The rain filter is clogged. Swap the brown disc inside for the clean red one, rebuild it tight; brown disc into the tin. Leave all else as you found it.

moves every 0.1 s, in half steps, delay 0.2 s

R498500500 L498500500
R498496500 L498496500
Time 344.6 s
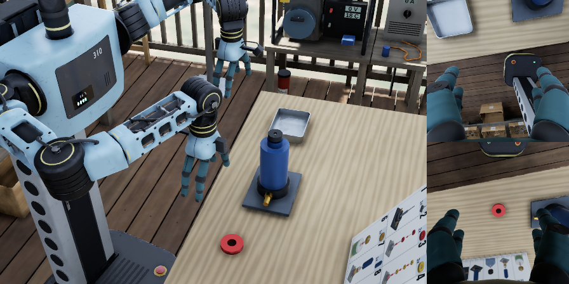C538 R487700472500600500549500587112t519434631i519566631m481566631r481434631e423655430 L505693564500600500451500413112t519566631i519434631m481434631r481566631e479650635

R498482500e500482500 L498482500e500482500
R498464500e500464500 L498464500e500466500
R498446500e500452500 L496446500e502452498
R496442500e500448500 L496440500e502448498
R498444500e500446500 L498444500e500446500
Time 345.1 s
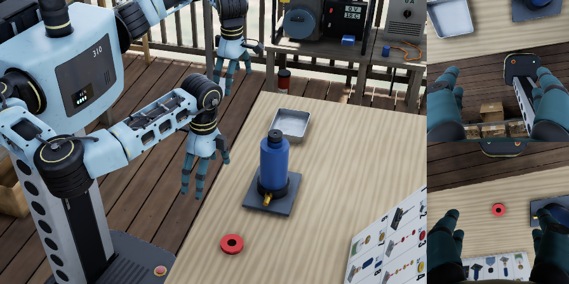C538 R487696472500600500549500587112t519434631i519566631m481566631r481434631e423651430 L505689564500600500451500413112t519566631i519434631m481434631r481566631e479646635

R498448500e500446500 L498448500e500446500
R498448500e500448500 L498448500e500448500
R498454500e500452500 L498454500e500452500
R496470500e500462500 L498470500e500460502
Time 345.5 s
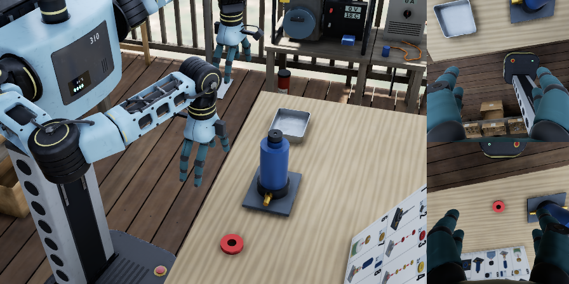C538 R487686472500600500549500587112t519434631i519566631m481566631r481434631e424641430 L505679564500600500451500413112t519566631i519434631m481434631r481566631e479636634

hold
hold
R498500500
hold
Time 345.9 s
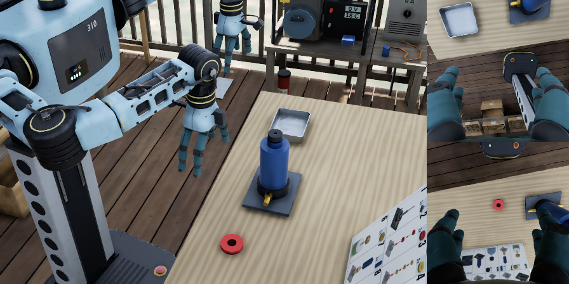C538 R487681472500600500549500587112t519434631i519566631m481566631r481434631e423637430 L505674564500600500451500413112t519566631i519434631m481434631r481566631e479631635

hold
B501501502
B507509511
B517521527
B525532541
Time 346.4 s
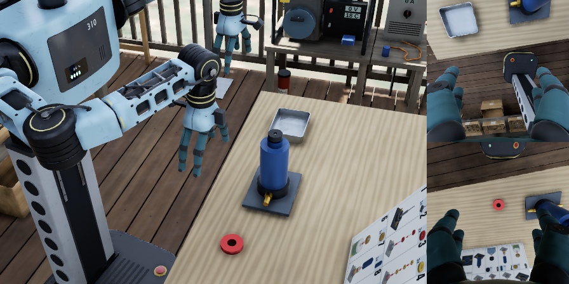C538 R487681473500600500548500588112t519434631i519566631m481566631r481434631e426637431 L505674564500600500452500413112t519566631i519434631m481434631r481566631e479631636

B528537547
B526534543
B519524531
B509511515
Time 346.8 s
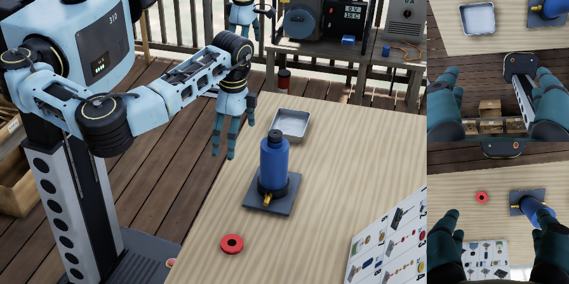C538 R511682492499600500538500593112t519434631i519566631m481566631r481434631e456637444 L518675585499600500462500407112t519566631i519434631m481434631r481566631e483631654

hold
hold
hold
hold
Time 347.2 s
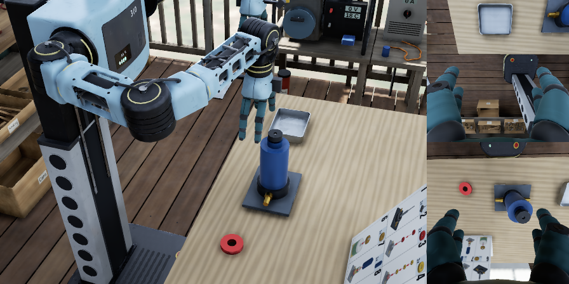C538 R517681499500600500534500594112t519434631i519566631m481566631r481434631e461637447 L520674592500600500466500406112t519566631i519434631m481434631r481566631e483631658

hold
hold
hold
hold
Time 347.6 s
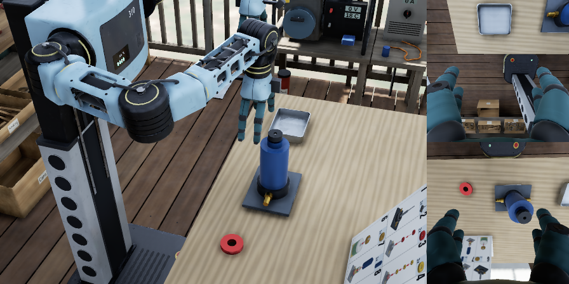C538 R517682499500600500534500594112t519434631i519566631m481566631r481434631e462637447 L520674592500600500466500406112t519566631i519434631m481434631r481566631e483631658

hold
hold
E491500
E468499
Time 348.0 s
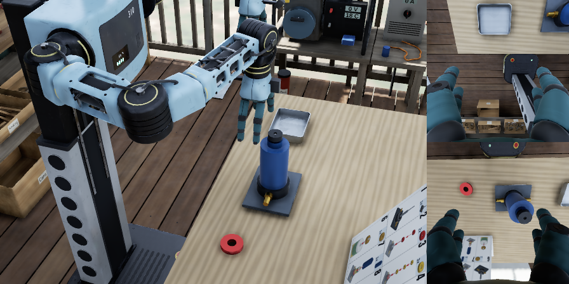C538 R517681499500600500534500594112t519434631i519566631m481566631r481434631e462637447 L520674592500600500466500406112t519566631i519434631m481434631r481566631e483631658

E436499
E410498
E402498
E416499
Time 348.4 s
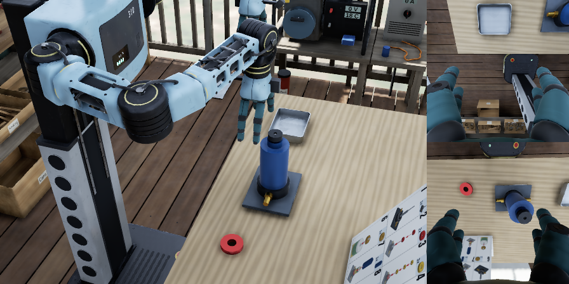C538 R517681499500600500534500594112t519434631i519566631m481566631r481434631e462637447 L520674592500600500466500406112t519566631i519434631m481434631r481566631e483631658

E446499
hold
hold
hold
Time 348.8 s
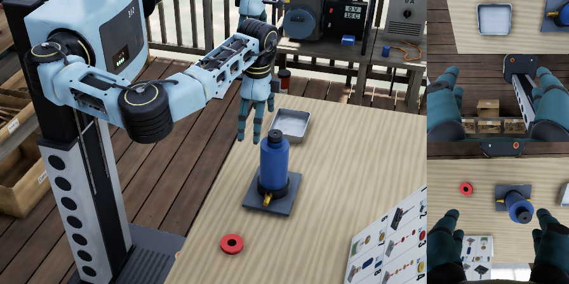C538 R517681499500600500534500594112t519434631i519566631m481566631r481434631e462637447 L520674592500600500466500406112t519566631i519434631m481434631r481566631e483631658

hold
hold
hold
R492502490500516500500t500507500i500493500m500493500r500507500 L499502490500518500500t500493500i500507500m500507500r500493500
R488502477500534500500t500512500i500488500m500488500r500512500 L501502478500542500500t500488500i500512500m500512500r500488500
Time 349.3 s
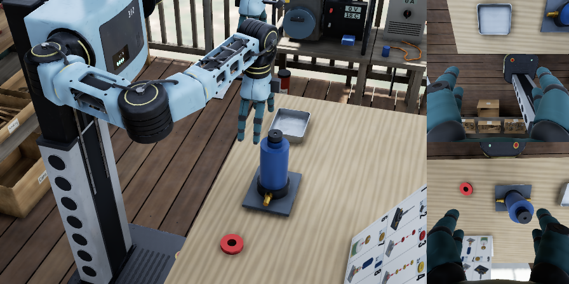C538 R517681499500600500534500594112t519434631i519566631m481566631r481434631e462637447 L520674592500600500466500406112t519566631i519434631m481434631r481566631e483631658

R481504456500564500500t500511500i500489500m500489500r500511500 L504504463500574500500t500489500i500512500m500512500r500488500
R475506439500590500500t500511499i500489499m500489499r500511499 L504506450500600500500t500489500i500511500m500511500r500489500
R468506426500610500500t500511500i500489500m500489500r500511500 L504508439499618498500t500489500i500511500m500511500r500489500
R464506421500620500500t500511500i500489500m500489500r500511500e445502445 L506508437499624498500t500489500i500511500m500511500r500489500e546482461
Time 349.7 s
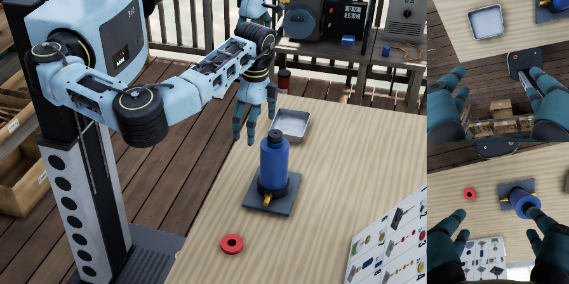C538 R515682494500600500556500583092t519446631i519555632m481555632r481445632e460637445 L521675588499600500441500419093t519554631i519445631m481445631r481554631e486630656

R463506418500624500500t500512500i500488500m500488500r500512500e441500446 L506508437499626498500t500489500i500511500m500511500r500489500e544478457
R463508418500624500500t500510500i500489500m500489500r500511500e438498449 L506508437500626500500t500490500i500511500m500511500r500489500
R463508418500624500500t500505500i500496500m500496500r500504500 L506508439500628500500t500496500i500506500m500506500r500494500
R464508419500624500500t500503500i500495500m500495500r500505500 L506508439500628500500t500484497i500524496m500524496r500476496
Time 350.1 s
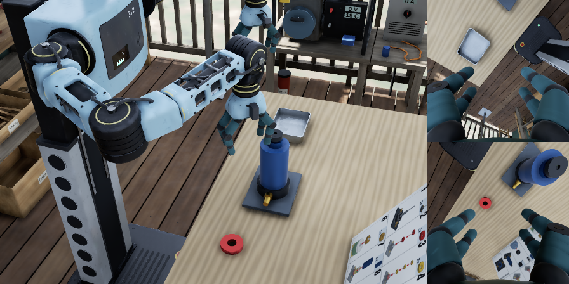C538 R509683479501600500598499518061t519462631i519540631m481540631r481460631e448638433 L522676576500600501401500489063t519539631i519459631m481459631r481541631e496626647

R464508421501620502500t500504499i500495499m500495499r500505499 L508508438498628501500t500496499i500506499m500506499r500494499
R466506427501612502500t500511498i500483497m500483497r500517497 L507508436498626501500t500484497i500524494m500524494r500476494
R473504441501590502500t500504499i500494499m500494499r500506499 L507510436498626501500t500506501i500492501m500492501r500508501e535492448
R482504460498564501500t500496501i500503501m500503501r500497501 L506510437499626498500
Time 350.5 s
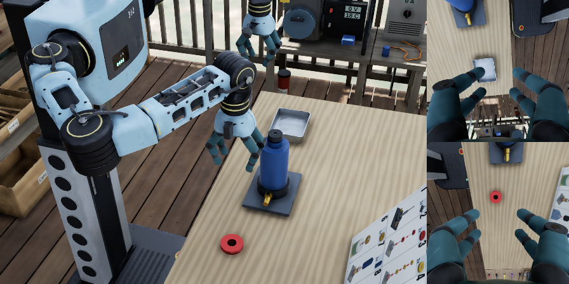C538 R503684465500600501586500448047t519468630i519532631m481532631r481468631e437639427 L524678565500600501421499561037t519528630i519475630m481475630r481525630e503625638

R488502479498536501500 L506508439499628498500
Rt500496501 L507508440499628498500
L508508438498628501500
Ri500501500m500501500r500499500 L506510439498628501500e523502445
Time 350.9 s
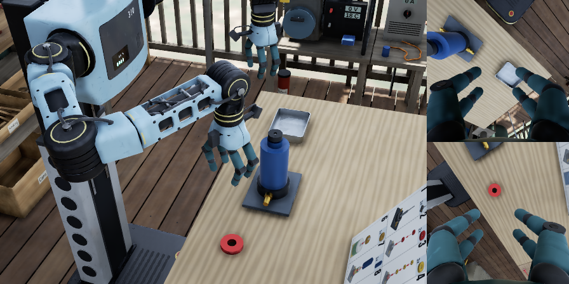C538 R500685460500600500567500426053t519465631i519534631m481534631r481466631e433639425 L525679554500600501485499599052t519534631i519466631m481466631r481534631e508625628

L506508439500628500500
L506508439499628498500
L506508439499626498500
L506510439497626499500e515506440
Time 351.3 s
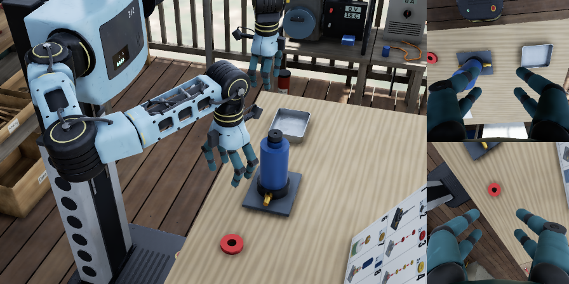C538 R500685460500600500567500426053t519465631i519535631m481535631r481465631e433639425 L526680543500600501558500582053t519535631i519465631m481465631r481535631e512626618

L508510438500628500500
L508508438499628498500
L506508439499628498500
L506508439497626499500e505508441
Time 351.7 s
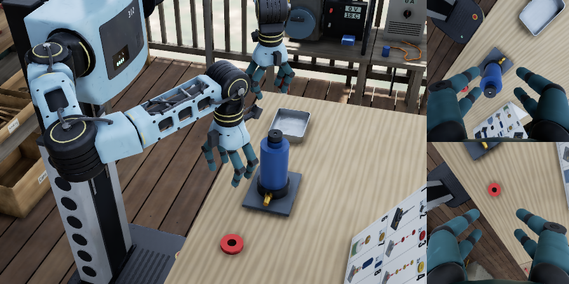C538 R500685460500600500567500426054t519465631i519535631m481535631r481465631e433639425 L528682532500600501598500519053t519535631i519465631m481465631r481535631e515627607

L506508439499626498500e502508440
L508510438499626498500e499504437
L506512439499626498500
L506514443499618498500
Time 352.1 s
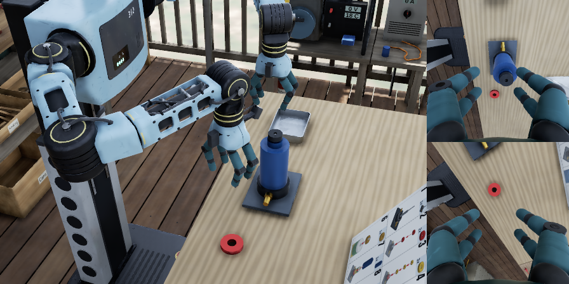C538 R500685460500600500567500426054t519465631i519535631m481535631r481465631e433639425 L529683521500600501584501446053t519535631i519465631m481465631r481535631e515629596

L505526460497586499500
L503536478497550499500
L500530494
L500516500499506498500
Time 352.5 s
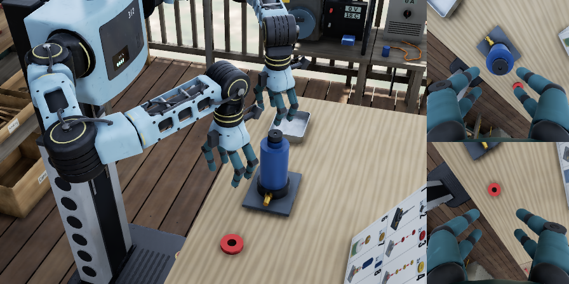C538 R500685460500600500567500426054t519465631i519535631m481535631r481465631e433639425 L530688513500600500543500410053t519535631i519465631m481465631r481535631e514632588

hold
hold
L498500501500500500500
hold
hold
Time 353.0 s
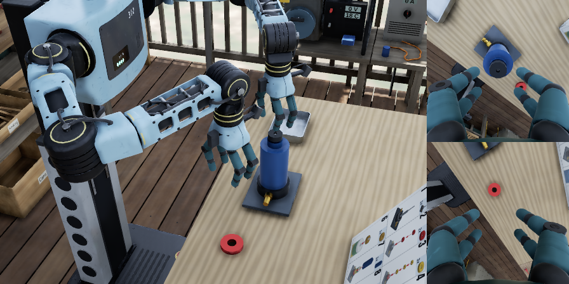C538 R500685460500600500567500426054t519465631i519535631m481535631r481465631e433639425 L530689513500600500540500408053t519535631i519465631m481465631r481535631e514633588

hold
hold
L497500503
R497500503
hold
L497500503
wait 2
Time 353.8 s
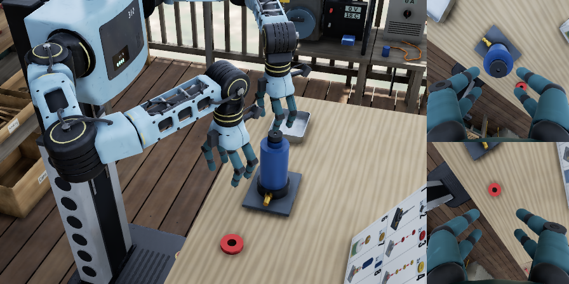C538 R500685460500600500567500426054t519465631i519535631m481535631r481465631e433639425 L530689513500600500540500408053t519535631i519465631m481465631r481535631e514633588

hold
R497502499 L498512501t500495500i500505500m500505500r500495500
R497504499 L498524501
R497504499 L500536500t500495500i500505500m500505500r500495500
L500540500t500495500i500505500m500505500r500495500
L498542501t500495500i500505500m500505500r500495500
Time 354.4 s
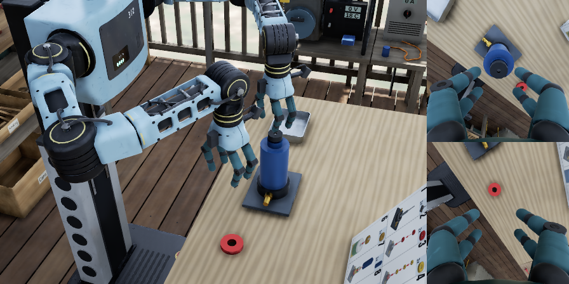C538 R500685460500600500567500426054t519465631i519535631m481535631r481465631e433639425 L530692513500600500540500408046t519531631i519469631m481469631r481531631e515634588

R496500501 L498542501t500495500i500505500m500505500r500495500e501510496
L498538501t500495500i500505500m500505500r500495500e499508498
L498534501t500495500i500505500m500505500r500495500e499510496
L498522501t500495500i500505500m500505500r500495500
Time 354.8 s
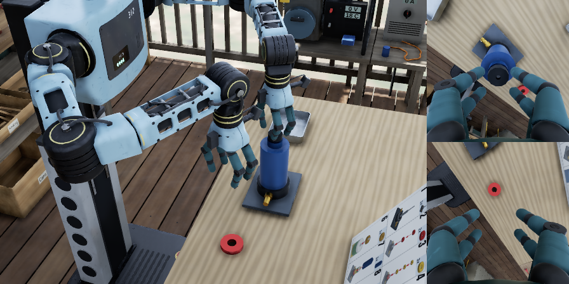C538 R500685460500600500567500426054t519465631i519535631m481535631r481465631e432639425 L530699513500600500540500408035t519525631i519474631m481474631r481526631e514637587

Lt500495500i500505500m500505500r500495500
Lt500495500i500505500m500505500r500495500
Lt500498500i500505500m500505500r500495500
Lt500501500i500501500m500505500r500495500
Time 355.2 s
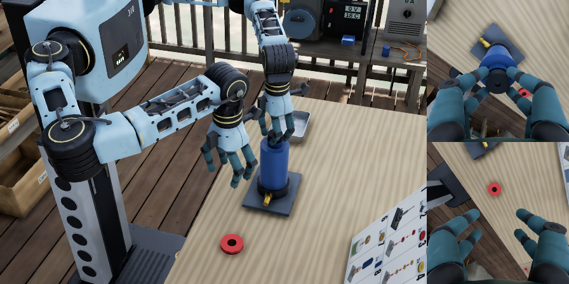C538 R500685460500600500567500426054t519465631i519535631m481535631r481465631e432639425 L530703513500600500540500408023t519519631i519480631m481480631r481520631e514638587

Lm500505500r500495500
Lt500498499i500503499m500502499r500499499
Lt500493498i500510497m500507497r500493497
Lt500489497i500515495m500512495r500488495
L498500501500496500500t500490497i500515495m500513495r500487495
L498500501500478500500r500489496
L498500501500454500500i500515495
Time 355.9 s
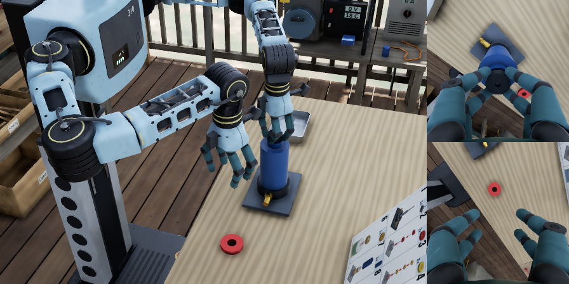C538 R500685460500600500567500426054t519465631i519535631m481535631r481465631e432639425 L530703513500600500540500408019t519517631i519482631m481486630r481514630e514638587

L499500503500418500500t500491497i500515494r500489496
L499500503500386500500i500516494e500498500
L499500503499364498500t499490496i500517493m500512495r500488495
L499498503499354498500t499488496i500518493m500514494r500485494
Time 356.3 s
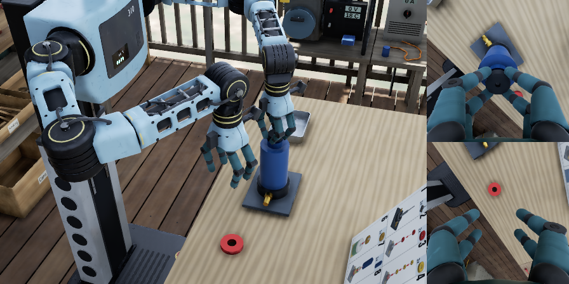C538 R500685460500600500567500426054t519465631i519535631m481535631r481465631e432639425 L530703513500600500567500426018t519517631i519483631m481486630r481514630e514638587

L498498501500350500500t499488495i500519492m500516493r500484493e500496500
R499500503e500504500 L499498503498350501500r500483492
L499498503498350501500
L497498503500350500500
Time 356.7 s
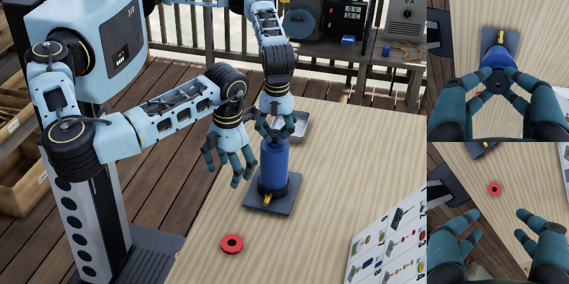C538 R500685460500600500567500426054t519465631i519535631m481535631r481465631e432640425 L530703512500600500600500503016t519516630i519484631m481487630r481514630e514638587

L496498501500350500500
L496498501500350500500
L496498501500350500500
L496498501500350500500e500498500
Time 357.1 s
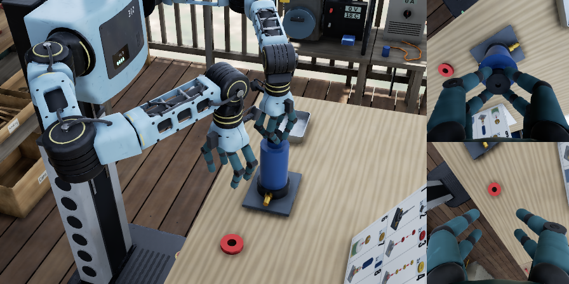C538 R500685460500600500567500426054t519465631i519535631m481535631r481465631e432639425 L530703512500600500560500580016t519516630i519484631m481487630r481513630e514638587

Re500500500 L494498502498350501500
L494498502498352501500
L494498502500352500500
L496498499500350500500
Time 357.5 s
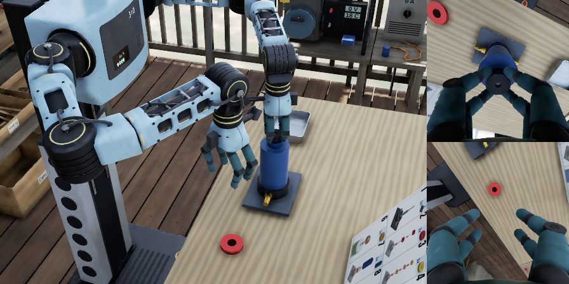C538 R500685460500600500567500426054t519465631i519535631m481535631r481465631e432639425 L531703513500600500476500597016t519516630i519484631m481487630r481513630e514637587

L496498499500350500500
L496498499499350498500
L496498499499350498500e500498500
L496498499500350500500
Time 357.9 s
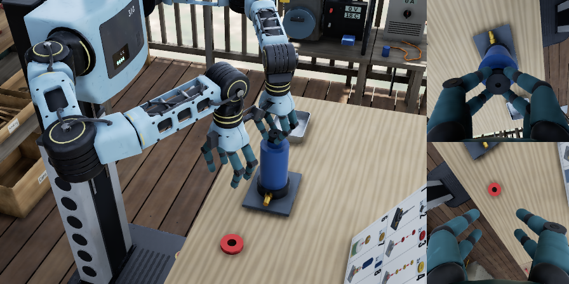C538 R500685460500600500567500426054t519465631i519535631m481535631r481465631e432639425 L530703513500600500414500552016t519516630i519484631m481487630r481513630e514638587

L496498499498350501500
L497498499498352501500e500496500
L497498499499354498500
L497498499499360498500
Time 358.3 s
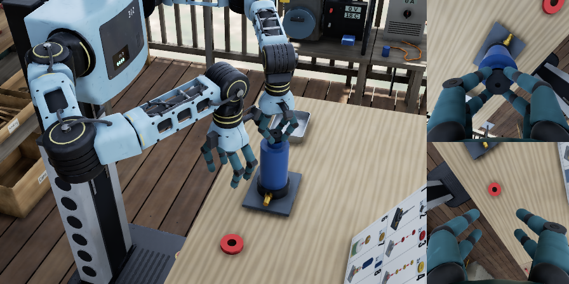C538 R500685460500600500567500426054t519465631i519535631m481535631r481465631e432640425 L530703513500600500410500455016t519516630i519484631m481487630r481513630e514638587

L497498499500384500500
L497498499500414500500e499498498
L497498499500450500500
hold
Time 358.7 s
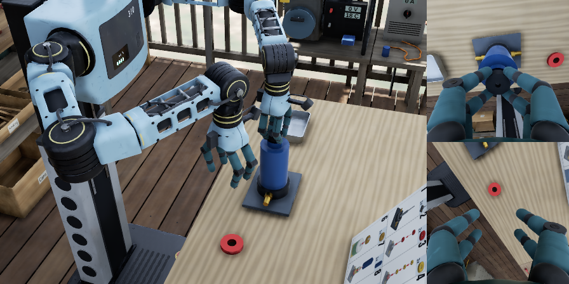C538 R500685460500600500567500426054t519465631i519535631m481535631r481465631e432639425 L530703513500600500467500405016t519516630i519484631m481487630r481513630e514638587

hold
hold
hold
L498498501498506501500t499491497i500516493m500514494r500486494
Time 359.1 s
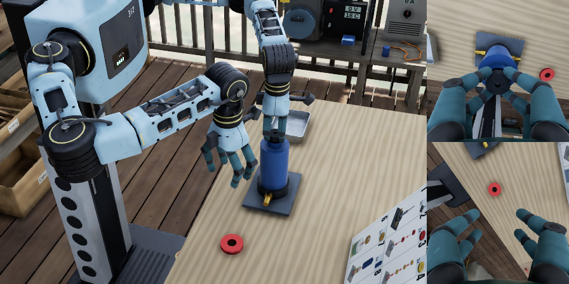C538 R500685460500600500567500426054t519465631i519535631m481535631r481465631e432639425 L530703513500600501483501401016t519516630i519484631m481487630r481513630e514637587

L498498501498510501500t499498499i500507497m500504498r500496498
L498498501499512498500t499506501i500496500m500493501r500507501
L498500501499514498500t499508501i500493500m500490501r500511501
L498500501500526500500t499508501i500493500m500489501r500511501
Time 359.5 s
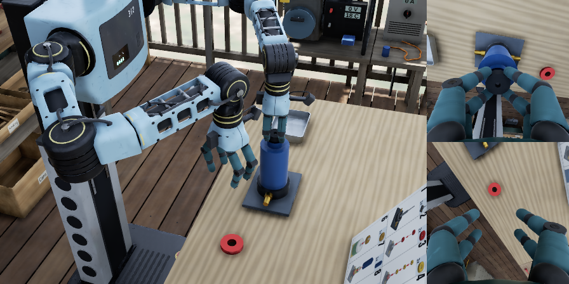C538 R500685460500600500567500426054t519465631i519535631m481535631r481465631e432639425 L530702513500600500479500402020t519518630i519482631m481485630r481515630e514637587

L498500501500546500500t500504500i500494500m500491500
L498500501500580500500i500498500m500497500r500503500
L498500501500610500500e500496500
Re500498500 L499500503500630500500i500501500r500499500
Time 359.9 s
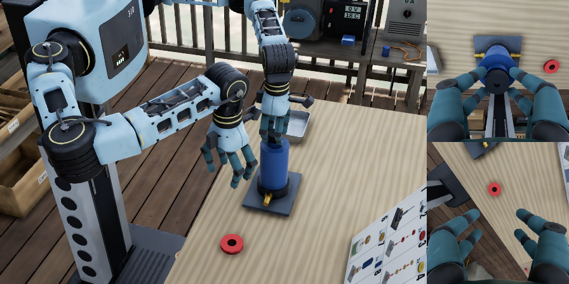C538 R500685460500600500567500426054t519465631i519535631m481535631r481465631e432639425 L530702512500600500455500411034t518525631i519475631m481474631r481525631e514638587

L499500503500638500500m500501500
L499500503500642500500
L498502501500642500500
L500500500500644500500
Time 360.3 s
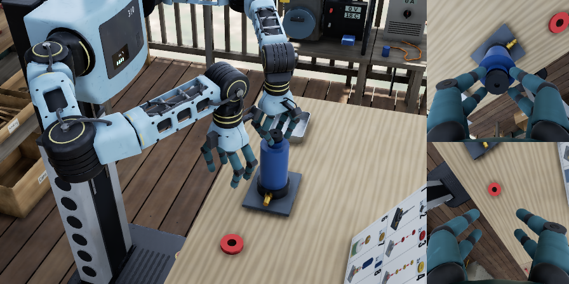C538 R500685460500600500567500426054t519465631i519535631m481535631r481465631e432639425 L530702513500600500408500460033t519525631i519476631m481475631r481524631e514637587

L498500501500644500500
L499500503500644500500e501498497
Re500500500 L499500503500642500500
L499500503500642500500
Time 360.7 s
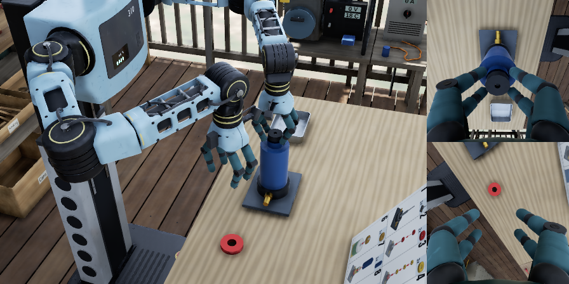C538 R500685460500600500567500426054t519465631i519535631m481535631r481465631e432639425 L530702512500600500415500553033t519525631i519476631m481476631r481524631e514638587

L498498501502642499500
L498502501502644499500
L498500501500644500500
L498500501500644500500
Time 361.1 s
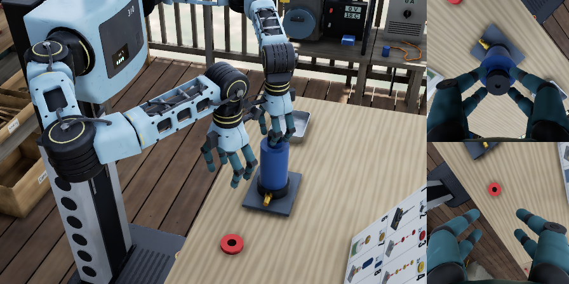C538 R500685460500600500567500426054t519465631i519535631m481535631r481465631e432639425 L530702513500600500484500599033t519525631i519476631m481476631r481524631e514637587

L499500503500644500500e501498502
Re500500500 L499500503500642500500
L499500503500642500500
L498500501500642500500
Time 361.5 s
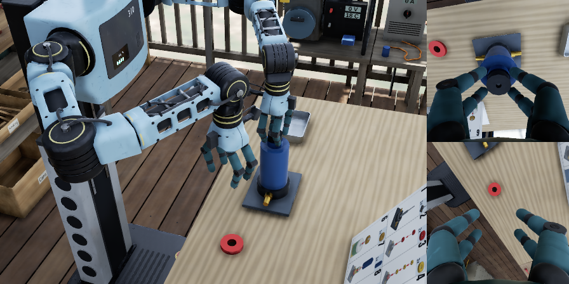C538 R500685460500600500567500426054t519465631i519535631m481535631r481465631e432640425 L530703513500600500564500577033t519525631i519476631m481476631r481524631e514638587

L498502501502644499500
L498500501501640497500
L498500501500634500500
L498500501500608500500
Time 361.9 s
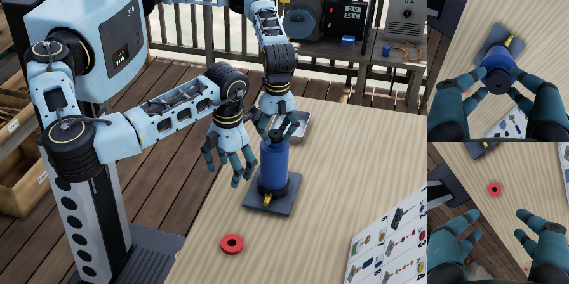C538 R500685460500600500567500426054t519465631i519535631m481535631r481465631e432639425 L530702513500600500600500503033t519525631i519476631m481476631r481524631e514638587

L499500503500580500500
L499500503499546498500
hold
hold
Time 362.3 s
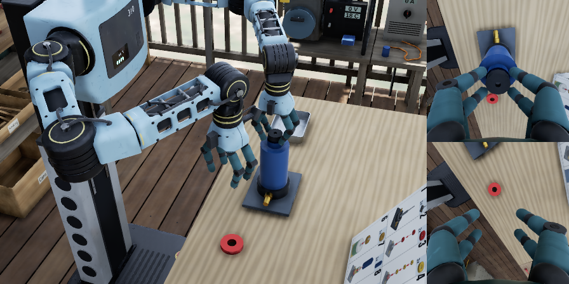C538 R500685460500600500567500426054t519465631i519535631m481535631r481465631e432639425 L530702513500600500587500451033t519525631i519476631m481476631r481524631e514639587

hold
hold
L498500501500496500500t500496500i500505500m500505500r500495500
L498500501500492500500
L498500501500488500500t500496500i500505500m500505500r500495500
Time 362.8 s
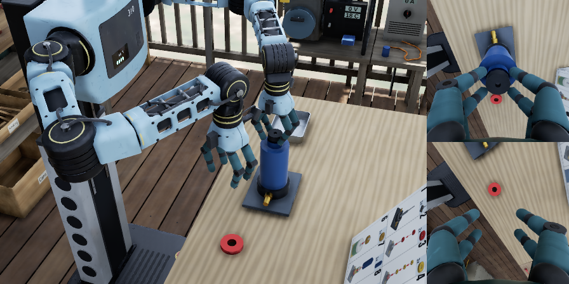C538 R500685460500600500567500426054t519465631i519535631m481535631r481465631e432639425 L530702513500600500586500449031t519524631i519477631m481477631r481523631e514639587

L499500503500488500500t500496500i500505500m500505500r500495500e500496500
L499500503500490500500t500496500i500505500m500505500r500495500
L499500503500488500500t500496500i500505500m500505500r500495500
L498500501500474500500t500501500i500499500m500505500r500500499
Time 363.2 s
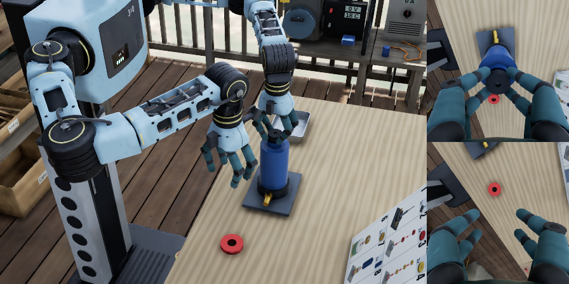C538 R500685460500600500567500426054t519465631i519535631m481535631r481465631e432639425 L530702513500600500589500455021t519519631i519482631m481483631r481517631e514638587

L498500501500454500500t500498499i500505498m500504498r500496498
L498500501500422500500t500493498i500511496m500510496r500489496e500494500
Re500502500 L498500501500392500500t500488496i500518493m500516493r500483493
L498500501500370500500t500488496m500516493r500483493
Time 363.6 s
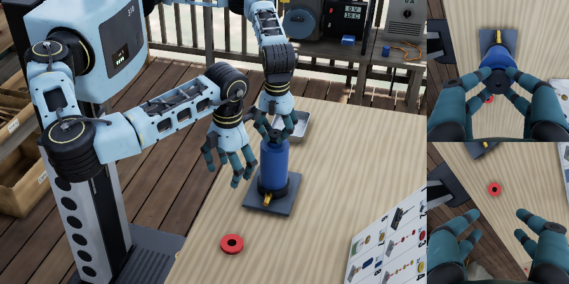C538 R500685460500600500567500426054t519465631i519535631m481535631r481465631e432639425 L530702513500600500598500478018t519518631i519484631m481485631r481516631e514638587

L498498501498362501500i500517493m500516493
L497498503498358501500
L497498503500358500500
L496498501500358500500
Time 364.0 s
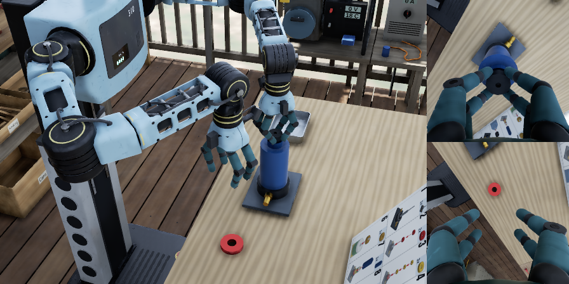C538 R500685460500600500567500426054t519465631i519535631m481535631r481465631e432639425 L530702512500600500584500554015t519516630i519485631m481486630r481515630e514637587

L496498501500358500500e500498500
Re500500500 L496498501500358500500
L496498501500356500500
L496498501500356500500
